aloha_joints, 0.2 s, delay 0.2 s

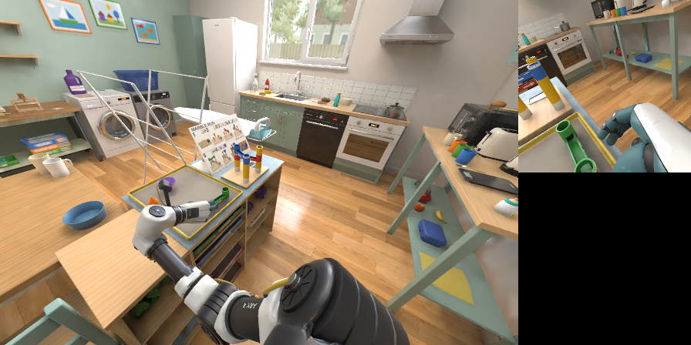R joints 31 0 79 -63 -100 143, 518 -403 911, 52 -61 -60, -76 -65 0, 48, tips 15 16 124, 24 78 126, 6 78 125, -10 40 66, -22 39 60. Torso joints 301. Base. Head -57 31. Camera 76 -79 1420, 42 -72 -55, -84 -54 6
[0.539, -0.006, 1.387, -1.107, -1.746, 2.495, 0.50, 0.015, 0.016, 0.124, 0.024, 0.078, 0.126, 0.006, 0.078, 0.125, -0.010, 0.040, 0.066, -0.022, 0.039, 0.060, 0.301, 0.000, 0.000, 0.000, -1.001, 0.549]

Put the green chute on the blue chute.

[0.551, 0.022, 1.308, -1.068, -1.709, 2.551, 0.49, 0.015, 0.015, 0.124, 0.024, 0.078, 0.126, 0.006, 0.078, 0.125, -0.010, 0.041, 0.065, -0.021, 0.039, 0.060, 0.301, 0.000, 0.000, 0.000, -1.000, 0.549]
